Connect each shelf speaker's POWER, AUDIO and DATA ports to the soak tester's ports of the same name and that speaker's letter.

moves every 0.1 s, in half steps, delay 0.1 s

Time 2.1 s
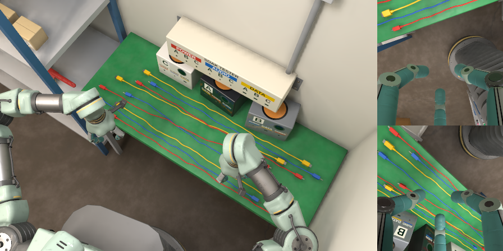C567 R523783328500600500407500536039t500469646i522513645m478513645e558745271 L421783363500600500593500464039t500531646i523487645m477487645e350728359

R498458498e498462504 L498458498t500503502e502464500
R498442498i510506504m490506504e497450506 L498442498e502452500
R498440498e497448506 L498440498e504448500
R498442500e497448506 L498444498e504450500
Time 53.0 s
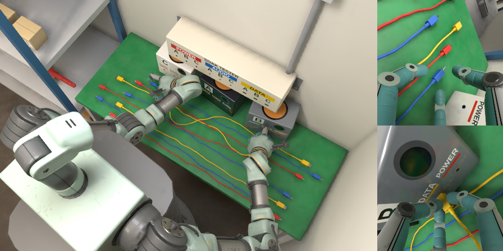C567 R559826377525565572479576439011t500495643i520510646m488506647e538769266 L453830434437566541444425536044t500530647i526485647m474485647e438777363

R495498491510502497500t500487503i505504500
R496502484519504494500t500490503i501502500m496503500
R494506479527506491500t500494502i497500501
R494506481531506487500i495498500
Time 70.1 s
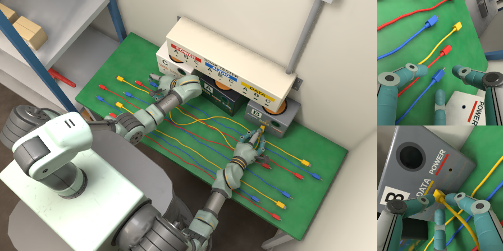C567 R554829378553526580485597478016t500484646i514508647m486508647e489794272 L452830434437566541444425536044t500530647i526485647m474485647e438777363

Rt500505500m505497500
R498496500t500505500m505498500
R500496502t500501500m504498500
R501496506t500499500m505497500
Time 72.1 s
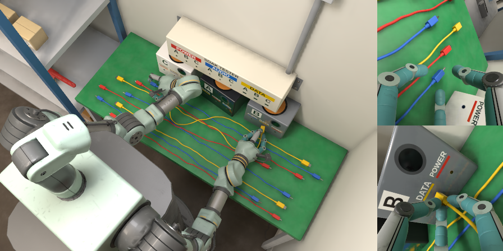C567 R555828379553528580484596477007t500493645i515512646m495506646e492793273 L452829433437566541444425536044t500530647i526485647m474485647e438776364

Rt500518488i472480480m526482478
Rt500519488i471480479m527481477
Rt500519487i470479478m527481475
Rt500520487i470479477m528481474
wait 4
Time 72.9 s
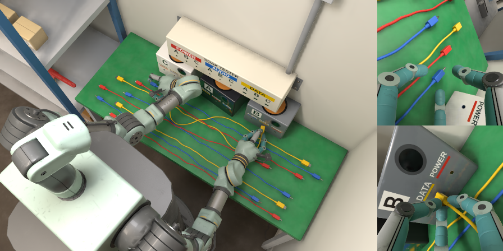C567 R556828379553529580484596476007t500494644i514513646m494507646e492793273 L452829433437566541444425536044t500530647i526485647m474485647e438776364

hold
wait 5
R502494502500500498500t500518488i471479479m527481476
R504490502502500498500t500507494i481485488m515488487
R504490502t500493500i495494497m497498497
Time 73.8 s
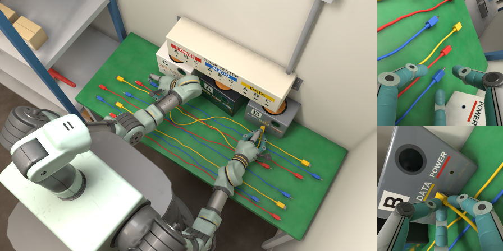C567 R555828379553529580484596476007t500494644i514513646m494506646e492793272 L452830434437566541444425536044t500530647i526485647m474485647e438776364

R502488500t500486502i503498500m488504500
R500488500502498498500t500486503i505499501m487506501
R500492500502492498500i507499502m489506502
R504496496502480498500t500497501i506498502m496503501
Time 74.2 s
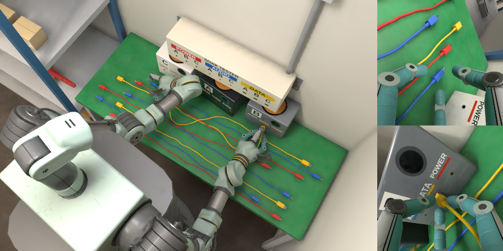C567 R556828379553528580484596477024t500480646i516512646m483509646e493793271 L453830434437566541444425536044t500530647i526485647m474485647e438776363

R509500491502468498500i505497502m500500501
R511502487502462498500t500501500
R512504483502460498500
R506504484500470498500i498500500
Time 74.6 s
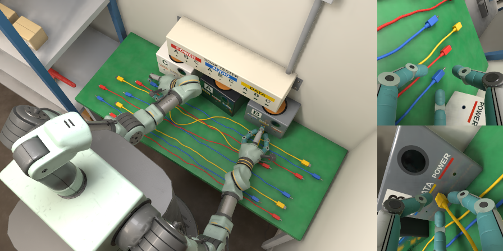C567 R557828378539527588489596476028t500478647i521510648m482511647e508788265 L452830434437566541444425536044t500530647i526485647m474485647e438776363

R503500490i497501499
R496498496500494500500
hold
hold
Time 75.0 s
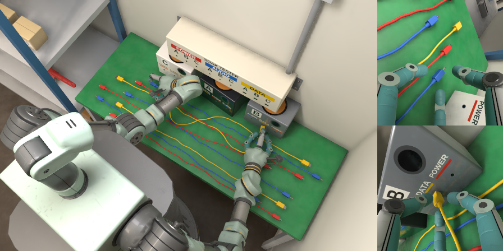C567 R557829377530526592492596475026t500479647i519510647m482510647e513786263 L453830434437566541444425536044t500530647i526485647m474485647e438777363

hold
R498500500498502500500t500506500i495497500m505497500
R496502504498504502500
R491504505498504502500t500506500i495497500m506497500
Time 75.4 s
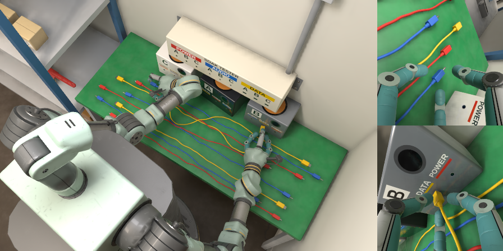C567 R557829377530526591492596475024t500480647i518510647m483510647e513786263 L453830434437566541444425536044t500530647i526485647m474485647e438777363

Rt500506500i495497500m506497500
Rt500506500i495497500m506497500
Rt500501499i498499499m502498499
Rt500505497i492495495m508495495
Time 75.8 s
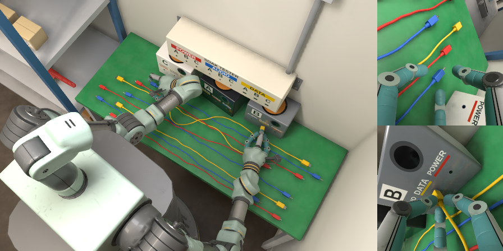C567 R556830377532528591491596474010t500488648i512507648m489507648e512787263 L453830434437566541444425536044t500530647i526485647m474485647e438777363

R500496502
R498496504500504500500t500506497i492496496m508496496
R496494504500510500500i492495496m507496496
R491494505500516500500t500507497i491495495m508495495
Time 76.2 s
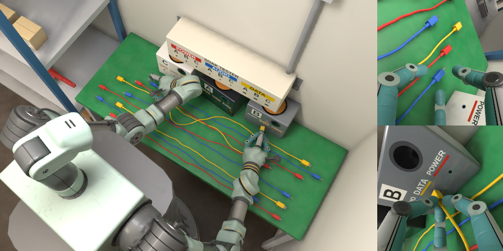C567 R556830377533528590490596474007t500489646i511506646m491505646e512787263 L453830434437566541444425536044t500530647i526485647m474485647e438777363

R489494507500522498500t500508497i490494495m509494495
R487492509500526498500t500508496i489493494m510494494
R487492509500528498500t500509496i487493493m511493494
R487492509500526500500t500509495i486492492m512492493
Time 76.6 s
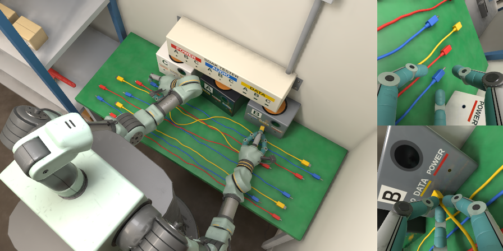C567 R555830378545528585487596475006t500490646i511507647m491506646e499791267 L453830434437566541444425536044t500530647i526485647m474485647e438776363

R489492509500522500500t500510495i485491491m513491492
R493494509500518498500t500511494i484491490m514490491
R495494506i483490489m515490490
Rt500512493i482489488m516489489
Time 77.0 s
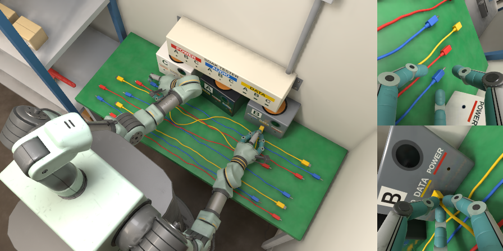C567 R554830378554529579484596476006t500490646i511507647m492506646e489793272 L453830434437566541444425536044t500530647i526485647m474485647e438776363

Rt500513493i481489488m517489488
R498494504502500500500i480489487m518488488
hold
hold
R500494504
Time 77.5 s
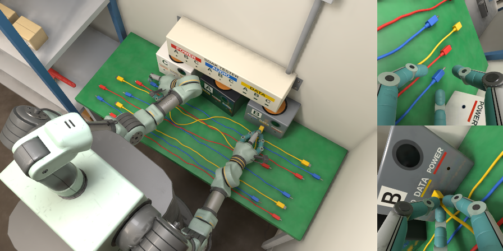C567 R554830378555528579484596477005t500491645i511507647m492506646e488794272 L453830434437566541444425536044t500530647i526485647m474485647e438776363

Rt500515492i478487485m520487485
R500492504t500516491i476486483m522486484
R497490506t500516490m522486483
R497488508i475486482
R497488508t500513492i475485482
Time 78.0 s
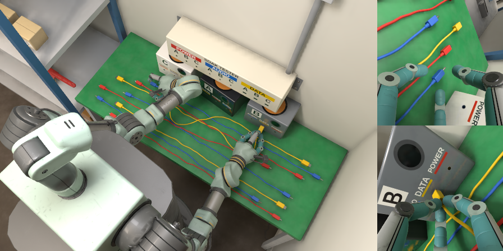C567 R554829378555528579484596477003t500494644i511507647m492506646e488794272 L452830434437566541444425536044t500530647i526485647m474485647e438776363

hold
hold
hold
hold
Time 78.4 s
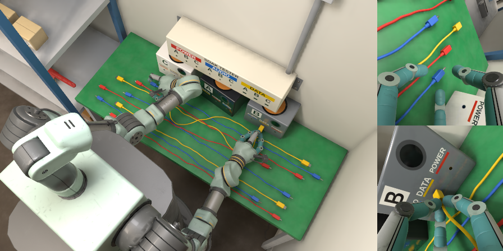C567 R553829378555528579484596477003t500494644i511507647m491505646e488794272 L453830434437566541444425536044t500530647i526485647m474485647e438776363

hold
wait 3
R499494508t500517489i471483477m528483477
R503494512t500518488i470482475m529483475
R505494515i469482475
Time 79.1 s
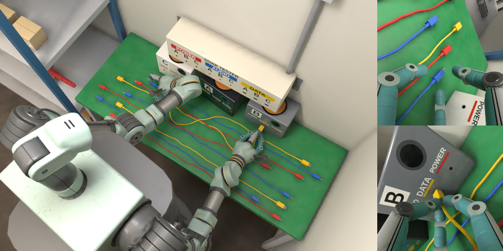C567 R553829378555528579484596477003t500494644i511507647m492505646e488794272 L452830434437566541444425536044t500530647i526485647m474485647e438776363

R506492517
R508492519
R508490519
R508490521
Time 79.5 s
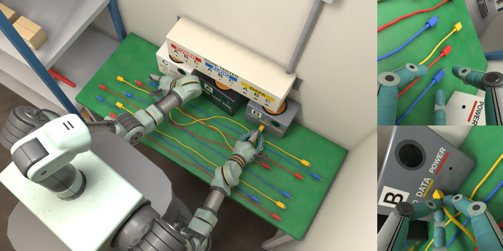C567 R554829379555529579484596477003t500495643i511507647m491504647e489793274 L452829433437566541444425536044t500530647i526485647m474485647e438776363

R506490517
R506490517
hold
R508488517
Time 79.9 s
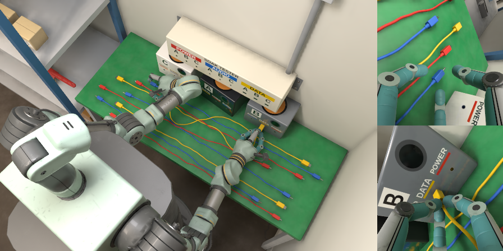C567 R554829380555529578483596476003t500495643i511508647m491505647e489793274 L452829433437566541444425536044t500530647i526485647m474485647e438776363

hold
hold
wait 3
L495510512504508504500t500495500i494503500m506504500
L492520521507518511500i491505500m509506500
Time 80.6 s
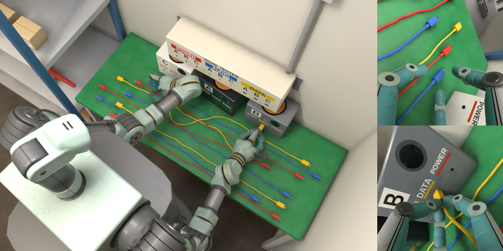C567 R554828380555529578483596476003t500495643i511508647m490505647e489793274 L452829433437566541444425536044t500530647i526485647m474485647e438776364

L489528527511524515500t500495500i495502500m505503500
L492528523511526515500t500495500i495503500m505503500
L492526519t500497500i499500500m501501500
L493522511504510504500t500497499i495503498m506503498
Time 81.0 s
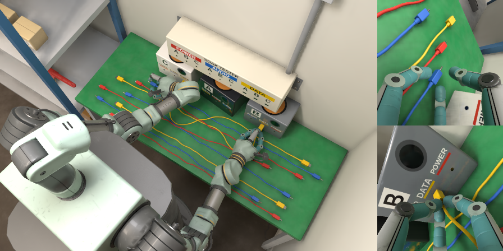C567 R554828380555529578483596476003t500495643i511508647m490505647e490793274 L451833437438560551454420538029t500523647i519489647m481489647e435777366

L495516510t500498500i499501500m501500500
L498512504t500496499i495503498m505503498
Lt500493497i491505496m509505496
Lt500500501i500499501m499499501
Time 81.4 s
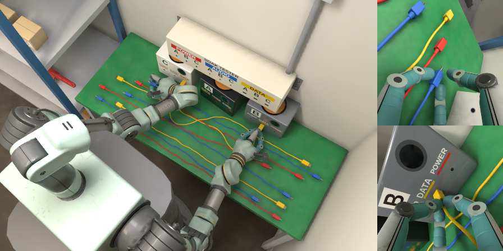C567 R554828380555529578483596476003t500495643i511508647m490505647e490793274 L451836439439558555457418539020t500519646i517492646m485492646e435777367

L498502502i502496502m496497502
Lm494496502
Lt500501500i502495502
Li502495502m495496502
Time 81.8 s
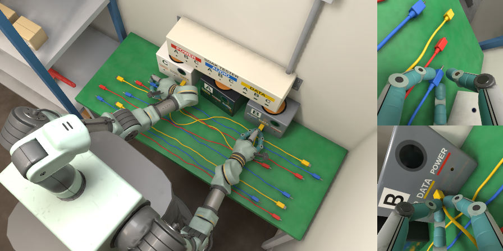C567 R554828380555529578483596476003t500495643i511508647m490505647e490793274 L451836439439558555457418539021t500519647i516492646m485492646e435777367

Lm495496502
R507490513t500516490i471481476m529484476 Lt500495500i496500501m501500502
R500494502500500498500t500504496i482488486m517491486 L496508502i496501500m503501501
R494496495500500500500t500486502i503500497m496503497 L496510502t500495500i495501500m504501501
R493496491t500475504i515507500m484510500 Lt500495500i493501499m505501500
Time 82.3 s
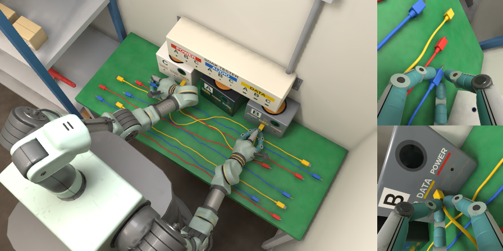C567 R554829380555529578483596476005t500493642i511507646m490505645e489793274 L451837439439558555458418539015t500515647i517495647m486495646e435777367

R489492489t500474504i517509500m482512501 Lt500495500i497497499m505500500
R486490483t500486502i513507502m486509502 Lt500495500m505500500
R482484480m494503501 Lt500495500m505500500
R480482476t500501500i501501500m499500500 L492504501t500499499i495497499m503499499
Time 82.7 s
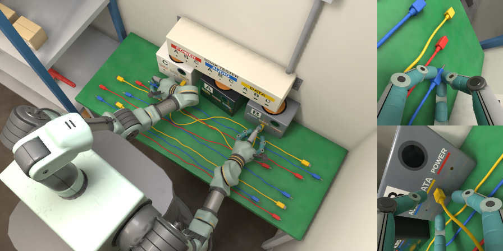C567 R552827377555529578483596476045t500469647i526515647m474515646e489794270 L451837439439558555457418539009t500509647i517496646m490496647e435777367

R479478472t500501500 Lt500495497i490500497m507502496
R477476470 Lt500492496i486503495m511505494
R475474467 L494502501t500492496
R477474470 L494494501
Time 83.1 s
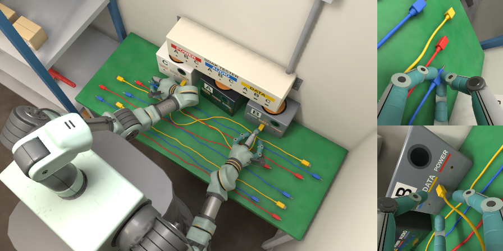C567 R549824373555529578483596476045t500470647i526515646m474515646e488794265 L451837439439558554458418539007t500508646i515496646m490497646e435777367

R478478474 L494484501
R480480478 L494472501
R484484482 L494464499502500500500i489502496m510504495
R491488487 L496462498t500497499i491502497m508503496
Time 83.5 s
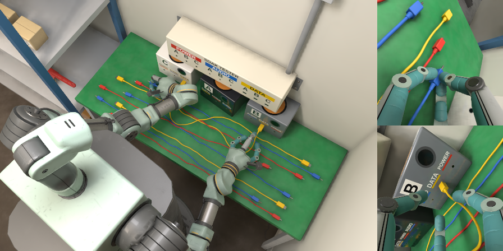C567 R546821369555529578483596476045t500470647i526515646m474515646e486794258 L450834440439558555457418539006t500506645i515495646m490496647e433778366

L498464496
hold
hold
hold
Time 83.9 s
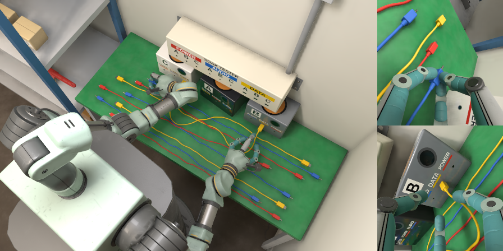C567 R545820368555529578483596476045t500470647i526515646m474515646e486794257 L450830439439557555457418538006t500507646i515495647m490496647e433779364

hold
L498496500
hold
hold
hold
L498496498
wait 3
Lt500495497i489503495m510504495
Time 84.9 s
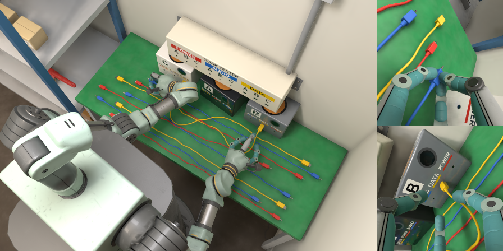C567 R545820368555529578483596476045t500470647i526515646m474515646e486794257 L450830439439557555457418538006t500507646i515495647m490496647e433779364

Re518498498 Lt500494497i488503494m511505494
Re537494491
Re553490487
Re564486486
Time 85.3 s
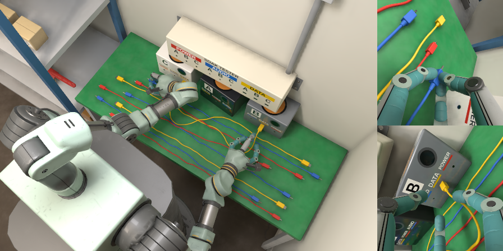C567 R545820368555529578483596476045t500470647i526515646m474515646e490793256 L450830439439557555457418538005t500506645i514495647m490496647e433779364

Re567482488 Li488504495
Re571480491
Re573476495
Re576474499
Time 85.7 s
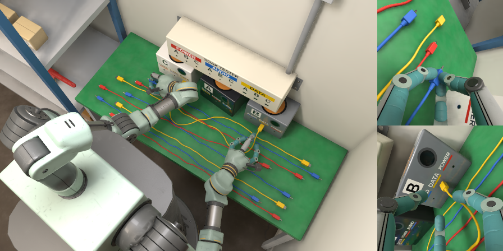C567 R545820368555529578483596476045t500470647i526515646m474515646e501790253 L450830439439557555457418538005t500506645i514495647m490496647e433779364

Re578472503
Re578470507
Re577468511
Re573466517
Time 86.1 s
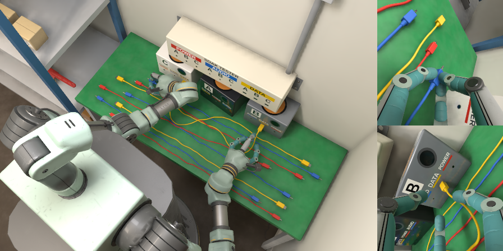C567 R545820368555529578483596476045t500470647i526515646m474515646e514785254 L451830439439557555457418538005t500506645i514495647m490496647e433779364

R498496498498504502500e551474517 L498494498500504500500
R498496496498510502500e519490516 L499490494500510500500
R499496492498520504500 L497484490502520500500
R499498488499528506500 L496480484502528500500
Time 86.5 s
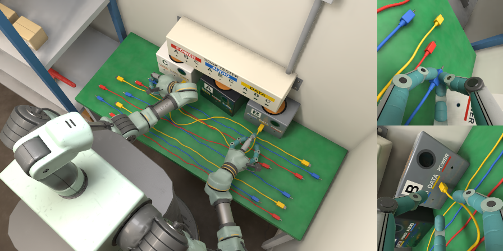C567 R546820367558530575481595476045t500470647i526515646m474515646e519782256 L451829439442557558460418540005t500506645i514495647m490496647e430781362

R501498486499536510500 L498476482502536500500
R504498482497542510500 L500472480502542500500
R506498482497546510500 L502472480504546498500
R504500482497548510500 L504472480504548500500
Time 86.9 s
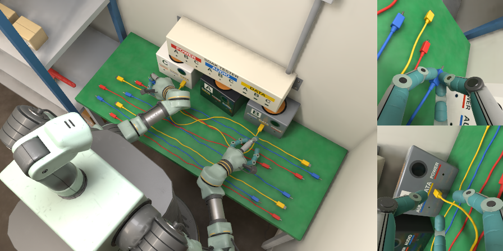C567 R547820365570534563472594480045t500470647i526515646m474515646e513786258 L451825436454556568468417546005t500506645i514495647m490496647e421786358

R506500484497550510500 L504474480504548500500
R504500482497550512500 L506474482504548500500
R506500482497548512500 L506476482504548500500
R506500482497548512500 L507476485504548500500
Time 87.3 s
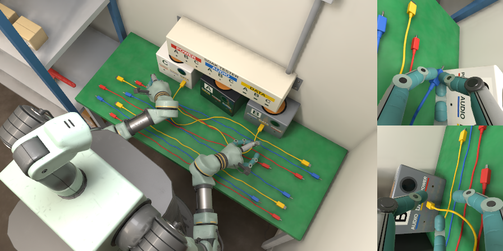C567 R548821361583541538460591489045t500470647i526515646m474515646e497792268 L453821434477554581483416552005t500506645i514495647m490496647e403791356

R507500485497548510500 L507478485504548500500
R507502485497548510500 L509478487504548500500
R507502485497548510500 L509480487504548500500e415486546
R508504483497548512500e464492581 L511482487502548500500
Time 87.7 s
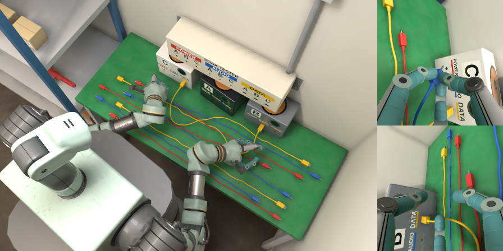C567 R550822358588546513453588500045t500470647i526515646m474515646e486793280 L455817432501552585498415552005t500506645i514495647m490496647e388791361

R508506483497548512500e484486579 L511484487502548500500
R510508481497548512500e503480577 L511488487502548500500
R512512481497548510500e511476573 L511492489504548498500
R512516479497548510500e513474574 L509496489504548498500
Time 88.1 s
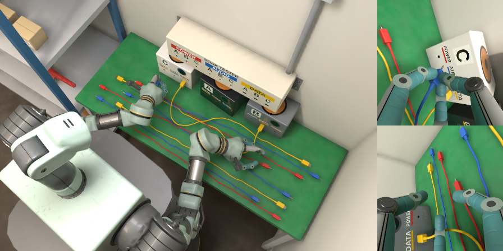C567 R552824354585552488449585512045t500470647i526515646m474515646e485790293 L458815430524551582513414550005t500506645i514495647m490496647e375786370

R512520481497544510500e515474570 L509512489504548500500t500496498i488503494m512505494
R510520481497540510500e514472564 L509528489504546500500
R508518483499534508500e511474555 L516546502502542500500
R507516485499526506500e508478543 L524556518502534500500
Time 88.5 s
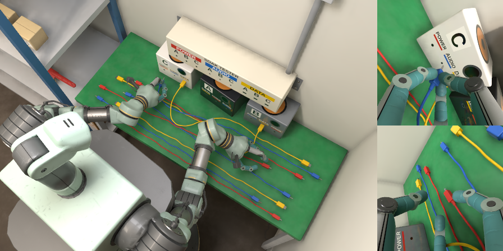C567 R553827351578555470449583521045t500470647i526515646m474515646e486787301 L460818428543550576524413543005t500506645i514495647m490496647e367781377

R505512490500516504500e507486529 L529552531502524500500t500495497i487504494m513505493
R503506494500508504500 L529536533t500493496i485505493m514506492
L520518526500506500500i484505492m516507491
Lt500495498i487504494m513505493
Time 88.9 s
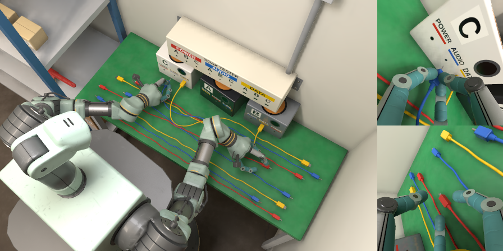C567 R554830350573557462449582526045t500470647i526515646m474515646e487785306 L465827434552549570530413539005t500505645i514495647m490496647e368777383

Lt500496498i488503494m512505493
hold
hold
hold
hold
